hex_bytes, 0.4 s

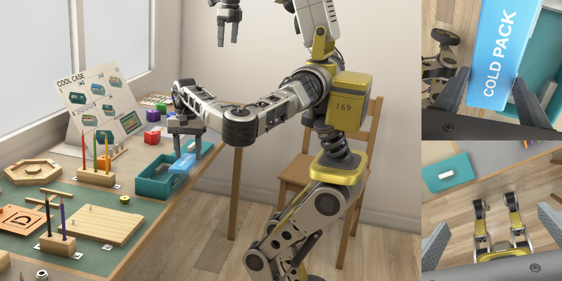R 76 256 1676, 0 100 0, 44 0 90, 110. L -40 551 1283, 8 99 -9, -96 10 27, 55. Base. Camera 654, 2 36 93, 100 -6 0

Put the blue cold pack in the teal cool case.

8008008008008008000007FC8D57F180080080E9698048007FE
